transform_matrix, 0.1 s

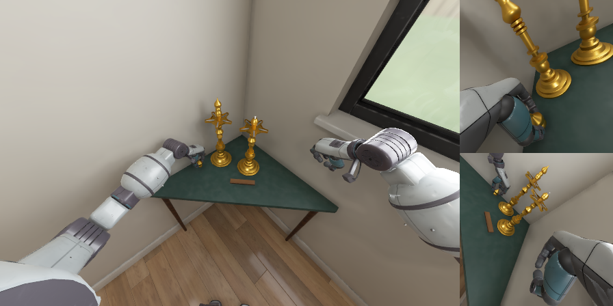R 574 -325 297, 20 -28 -94, 82 58 0, 0, tips 24 45 133, 27 71 136, 9 55 93. L 729 253 34, 0 -1 -100, -93 36 0, 15, tips 21 -32 153, 24 -81 155, 9 -54 84. Base. Head 6 48. Camera 136 8 804, 66 7 -74, 10 -100 0
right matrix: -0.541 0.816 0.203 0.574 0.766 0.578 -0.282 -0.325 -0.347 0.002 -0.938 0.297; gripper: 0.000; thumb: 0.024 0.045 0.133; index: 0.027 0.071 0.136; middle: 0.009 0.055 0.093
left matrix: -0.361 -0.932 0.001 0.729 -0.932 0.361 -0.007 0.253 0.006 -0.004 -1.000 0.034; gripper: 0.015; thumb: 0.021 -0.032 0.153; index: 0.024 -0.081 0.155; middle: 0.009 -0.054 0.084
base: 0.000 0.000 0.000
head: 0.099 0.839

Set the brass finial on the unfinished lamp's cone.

right matrix: -0.541 0.816 0.203 0.574 0.766 0.578 -0.282 -0.325 -0.347 0.003 -0.938 0.298; index: 0.026 0.071 0.136; middle: 0.008 0.055 0.092
left matrix: -0.374 -0.928 0.001 0.722 -0.928 0.374 -0.003 0.250 0.002 -0.002 -1.000 0.053; gripper: 0.000; thumb: 0.022 -0.046 0.150; index: 0.025 -0.067 0.152; middle: 0.009 -0.054 0.080
head: 0.098 0.839
